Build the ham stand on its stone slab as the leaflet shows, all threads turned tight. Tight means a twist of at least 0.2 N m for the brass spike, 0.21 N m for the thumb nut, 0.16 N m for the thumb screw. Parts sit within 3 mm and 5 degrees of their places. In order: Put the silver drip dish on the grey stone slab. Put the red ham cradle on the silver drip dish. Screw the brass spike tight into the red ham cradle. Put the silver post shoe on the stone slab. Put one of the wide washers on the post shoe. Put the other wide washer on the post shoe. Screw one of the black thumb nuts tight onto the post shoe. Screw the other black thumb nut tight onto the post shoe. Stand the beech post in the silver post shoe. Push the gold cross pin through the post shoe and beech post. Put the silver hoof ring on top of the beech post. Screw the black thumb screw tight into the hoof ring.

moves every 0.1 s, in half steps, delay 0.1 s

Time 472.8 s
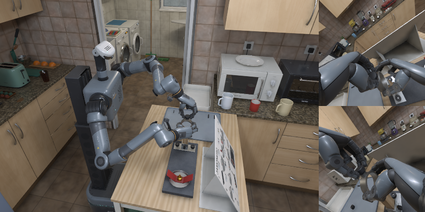C535 R537699485520531593598499480061t516507624i527585625m506585625r486543557e424729449 L538684487500600500401500517025t517475623i525433625m506434624r487459566e489645581

L499500504499616502500t503467488i499516495m500514494e529536559
L498498499499608502500t503470488r500500497
L498498496499604502500t502482494i499510497m500508497r500500499
L500498500499602502500t501498499i500502499m500501499r500500501
L502498504499588502500t500502500i500499500m500499500r500500502
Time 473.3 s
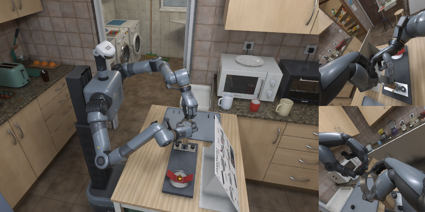C535 R537699486520531593598499480061t517507624i527584625m506585625r486543557e424729449 L538685489500600501463499593021t517471623i525433624m506435624r487459563e496655592

L500498503498518499500t500502500i500499500m500498500
L498498499501442498500t500502500i500498500m500498500e503476541
L497500500501406498500
L497500500500400500500
L497502498500396500500i500499500m500499500
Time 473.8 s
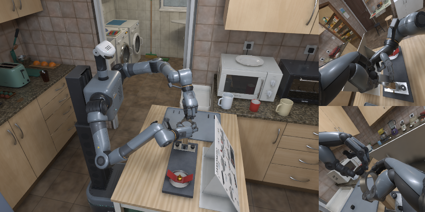C535 R538699486520531593598499480061t517507624i527584625m506585625r486543557e424729449 L538684489500600501459499591027t518474623i526430624m506432624r487459565e496654592

L501502496500390500500t500501500m500498500r500500501e473454459
L502500494501386498500t499498501i500504500m500503501r500500502
L502496497501382498500m500503501
L500498497500424497500t500500501i500504500m500504500
L498502499501516498500t501496499i500501500m500501499e504496515
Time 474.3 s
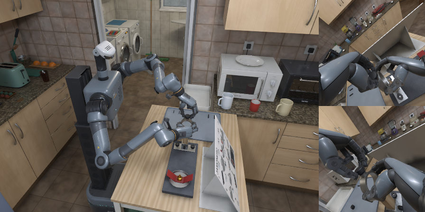C535 R538699486520531593598499480061t517507624i527585625m506585625r486543557e424730449 L538684488499600500401499513026t516475624i525433624m506433625r487459566e488645579

L499502504500588500500t502482495i499507498m500507497r500500498
L500500510499614502500t503470489i499513496m500512495r500500497
L500500510499616502500t503468487i499516495m500515494
Ri499482498m499484497 L499500502499612502500t503468487i499517494m500516493r500500497e524540536
L500498497499604502500t502478493i499512497m500512496r500500498
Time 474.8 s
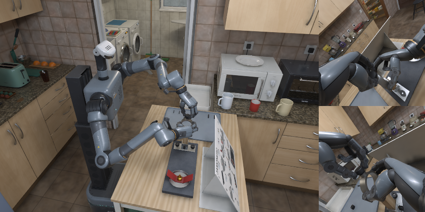C535 R538699487520531593598499480061t517507624i527584625m506585624r486543557e424729449 L538685489500600501428499569020t517471623i525434624m506434624r487459564e494649592

L501498498499602502500t500494498i500503499m500503499r500500501
L502498501499596502500t500501500i500499500m500499500
L500500503497536500500t500501500i500499500m500499500
L497500500500454500500t500501500i500498500m500498500e503480534
L496498502501410498500t500502500i500498500m500497500
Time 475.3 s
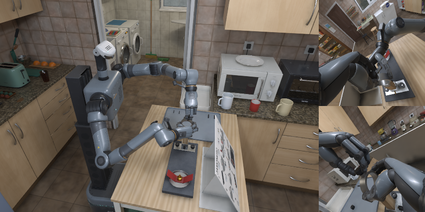C535 R538699486520531593598499480061t517507624i527585625m506585625r486543557e424729449 L538685489499600500495500600024t517473623i525432624m506433624r487459564e496658587

L497500500501400498500i500498500
L500500497500396500500
L502502494500390500500t500501500
L501500496501386498500t499497500i500504500m500503500r500500503e465460434
L501500496501384498500t499496500m500504500
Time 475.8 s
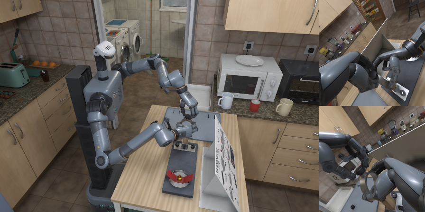C535 R538699486520531593598499480061t517507624i527585625m506585625r486543557e424729449 L538685489499600501418499557029t517475623i526430625m506430624r487459564e493647590

L500498497500412497500i500505500
L498500499501498498500t501499500i500501500m500499500
L500500503502576501500t503486496i500506498m500505498r500500498e528502565
L500500510499610502500t504473491i499513496m500511496r500500497
L500500510499616502500t503467486i499516494m500515494r500500497
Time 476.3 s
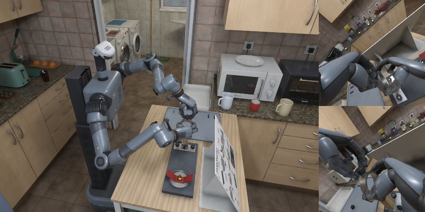C535 R537699485520531593598499480061t517507624i527585625m506585625r486543557e424729449 L538684487499600501404499528023t517473623i525433625m506433624r487459567e490644583

L499498502499612502500t501469487i499517494r500500497
Rt502535494i500482498m499484497 L498498496497604500500t500469487i499519494r500500497
Ri500482498m499484497 L500500497497588500500r500500497e509534494
Ri500482498m499484497 L499498502497568500500t497471488r500500497
Ri500482498m499484497 L498498503500540500500t493474490i499519494m500511496r500500497
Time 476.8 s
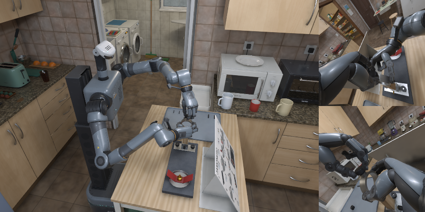C535 R538699486521531593598499479061t517507624i527584625m506585624r486543557e424729449 L539685489500600500468499595019t524469623i525432625m506436623r487459561e496654592

Ri500483498m499485497 L496500502500516500500t490477491i499518494m500509496
Ri500483498m499485497 Lt487478492i499517495m500507497r500499498
Ri500483499m499485498 Lt486480492i499516495m500506497r500499498
Ri500483499m499485498 Lt491484495i499512497m500505498
Ri500483499m499485498 L497498500t496494498i500505499m500502499r500500501
